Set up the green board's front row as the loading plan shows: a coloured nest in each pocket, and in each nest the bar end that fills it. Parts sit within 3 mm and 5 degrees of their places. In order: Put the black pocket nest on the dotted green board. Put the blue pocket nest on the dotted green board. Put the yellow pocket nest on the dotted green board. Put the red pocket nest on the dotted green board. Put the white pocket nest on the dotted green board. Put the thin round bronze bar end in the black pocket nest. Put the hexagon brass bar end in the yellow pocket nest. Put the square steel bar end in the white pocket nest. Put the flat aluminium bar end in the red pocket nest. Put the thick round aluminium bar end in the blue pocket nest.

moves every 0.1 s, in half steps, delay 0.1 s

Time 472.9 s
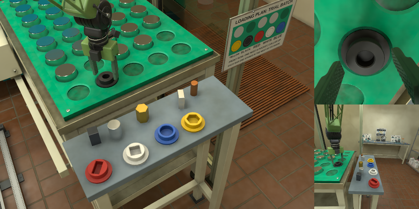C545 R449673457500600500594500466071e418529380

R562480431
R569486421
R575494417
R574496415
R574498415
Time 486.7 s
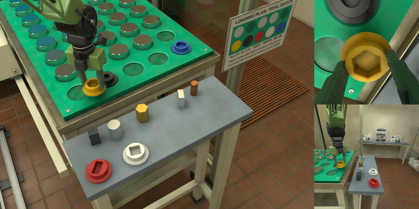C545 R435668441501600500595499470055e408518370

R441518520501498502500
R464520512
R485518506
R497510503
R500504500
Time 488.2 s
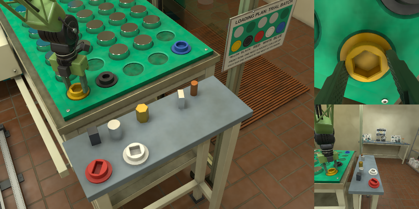C545 R424678445500600500596500471055e404523377

hold
R500502500500500500516
hold
hold
hold
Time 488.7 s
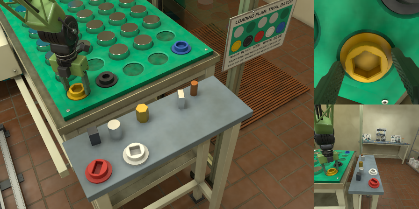C545 R424678445500600500596500471071e404523377

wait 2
R500484500
R503468495
R510462468
R520468438
R529478411
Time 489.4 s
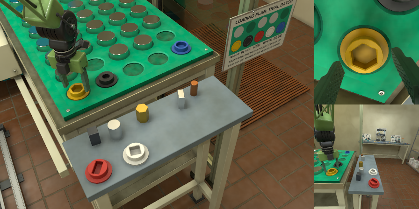C545 R425672440500600500596500471071e405517369

R536486397
R537492392
R537496392
R537498392
R536500390
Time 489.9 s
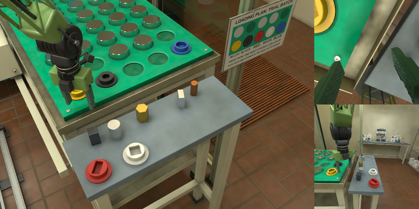C545 R435669413500600501596500471071e410509352

R536498390
R537498392
R537498392
R536500397
R531500410
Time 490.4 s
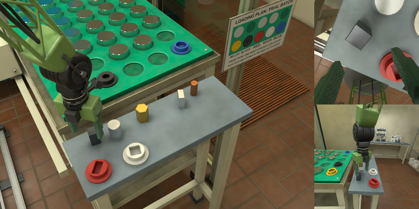C545 R445669384500600501596500471071e417503337

R525500427
R517498450
R510498470
R503502487
R501502496
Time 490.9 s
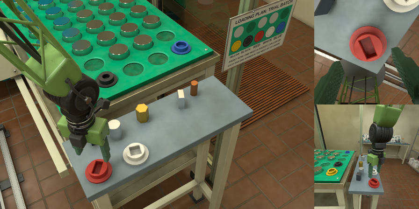C545 R451669369500600500596500471071e419501330

hold
hold
R500514500
R500532500
R502556501
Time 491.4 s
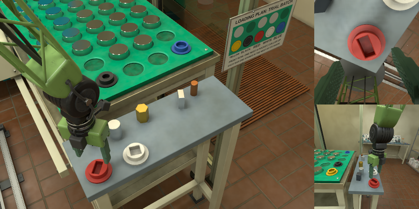C545 R451671369500600500596500471071e422503333

R501568502
R500560500
R499536498500500500460
R499516498500500500460
R501508502500500500460
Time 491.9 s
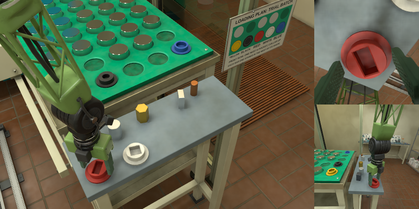C545 R451684369500600500596500471067e430510343

R500504500500500500460
R500502500500500500490
R500502500500500500490
R500502500500500500490
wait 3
R500486500
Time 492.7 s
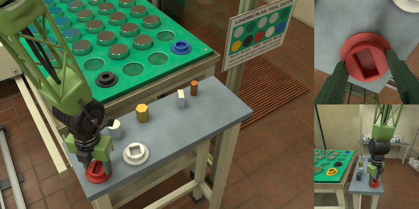C545 R451685369500600500596500471055e431511344

R501468504500502500500
R502438514500504500500
R507420531500506500500
R513430561500510500500
R518454588500514500500
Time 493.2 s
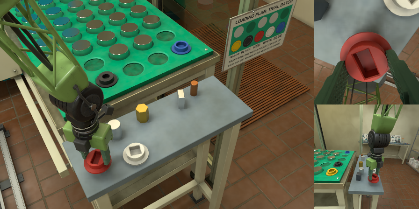C545 R452671374500600500594500467055e421503335

R521480606500518500500
R521492608500520500500
R524500612502524499500
R522502612502526499500
R522500610502526499500
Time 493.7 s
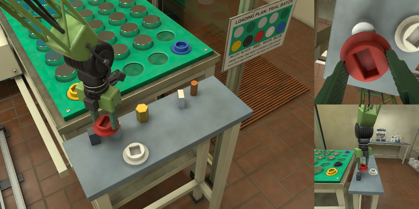C545 R457667402500600499587500450055e422510348

R522502612502528499500
R524502610502530499500
R522500610502530499500
R524500610500528500500
R524502610500528500500
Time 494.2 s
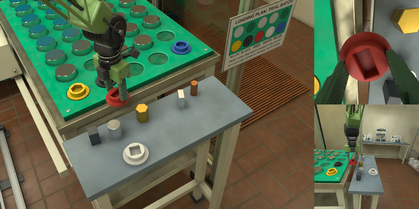C545 R463667432500600500570500429055e425520365

R522502612502526499500
R522502610502524499500
R521506608502524499500
R520510604502522499500
R519516590502516499500
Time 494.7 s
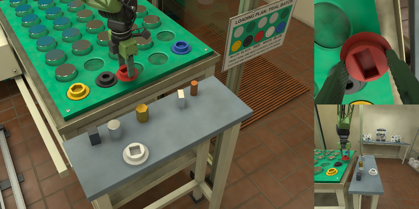C545 R468668461500600499551500414055e428535382

R517520568502514499500
R509522541502510499500
R503520520500506500500
R502510506
R500504500
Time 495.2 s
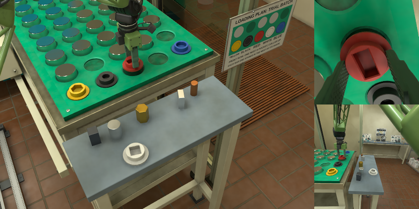C545 R471673475500600500543500410055e430543390

R499500498
hold
hold
R499504498
R499510498
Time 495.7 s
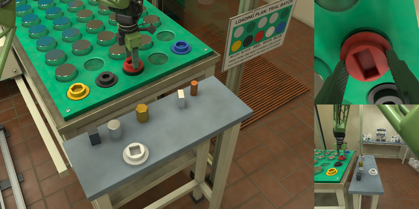C545 R471673474500600500543500410055e430543390

R499518498
R500520500
R500516500
R500510500
R500504500
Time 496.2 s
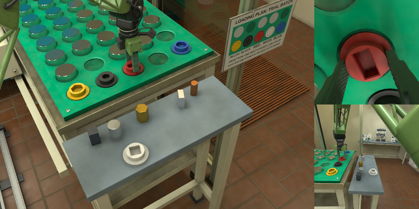C545 R471678474500600500543500410055e431545391

hold
hold
R500502500499500498516
hold
R500502500500500500500
hold
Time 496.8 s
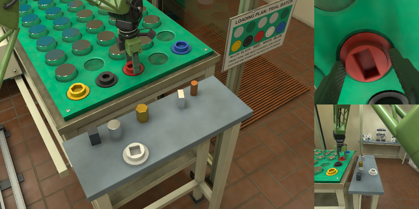C545 R471678474500600500543500410071e431545391

hold
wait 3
R500484500
R500468494
R501462466
R503468435
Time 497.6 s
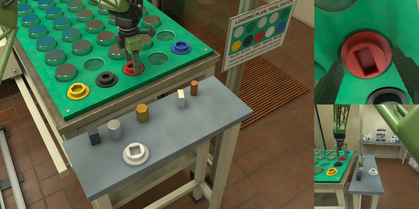C545 R471674473500600500543500410071e430541388

R506478407
R506486393
R507492388
R506496386
R506498386
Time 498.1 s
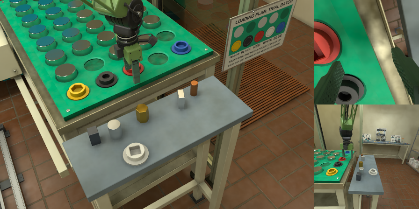C545 R473669447500600500543500410071e431527371

R506498386
R504498387
R506500386
R506500386
R506498386
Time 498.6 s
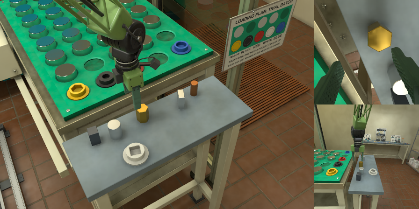C545 R475669416500600500543500410071e432516354

R505498389
R506498393
R506500407
R504500424
R502500448
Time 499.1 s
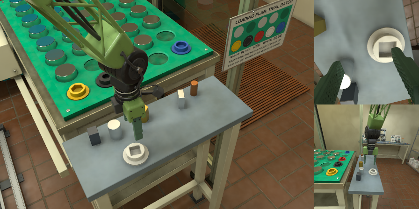C545 R476669389500600500543500410071e433510339

R502498468
R500500485
hold
R500500500
hold
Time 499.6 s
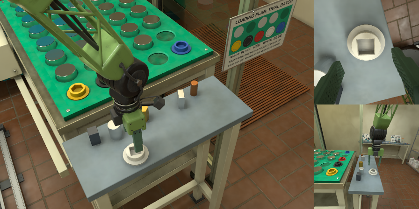C545 R477669383500600500543500410071e433509337

R501502502
R500516500
R502532499
R502556499
R501568502
R501558502
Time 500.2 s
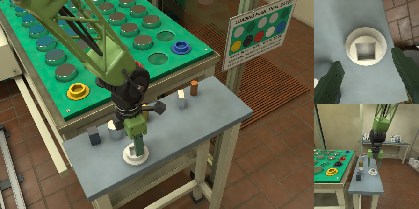C545 R477678383500600500543500410071e440514343

R500536500500500500460
R499516498502500499460
R500510500502500499460
R500504500500500500460
R500504500500500500490
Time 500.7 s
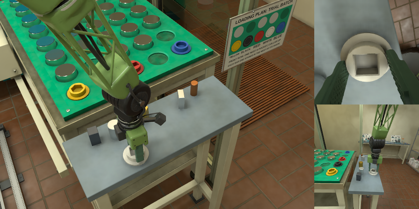C545 R477685383500600500543500410055e443517346

R500504500500500500490
R500504500500502500490
hold
R500504500500500500500
hold
